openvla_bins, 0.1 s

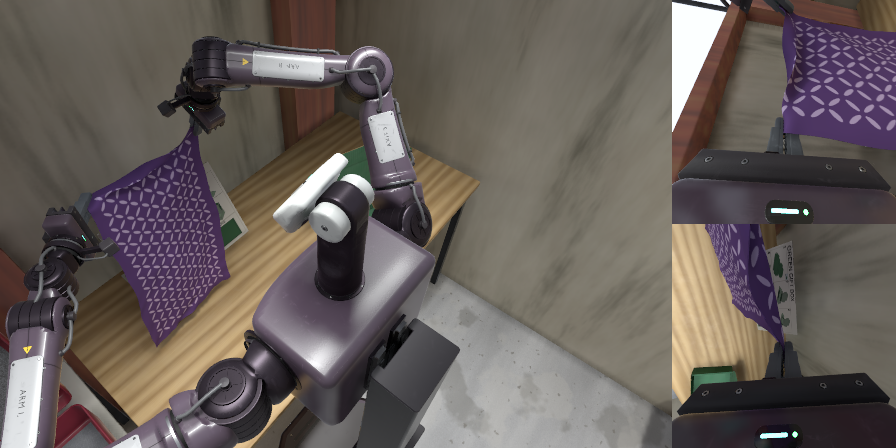R -334 -227 1044, -38 33 86, -67 -74 -1, 2. L -515 -49 905, -10 -73 67, 4 67 74, 2. Base. Camera 2073, 1 -64 -77

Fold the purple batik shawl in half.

128 128 129 125 131 125 10 126 129 130 129 127 129 1 128 128 128
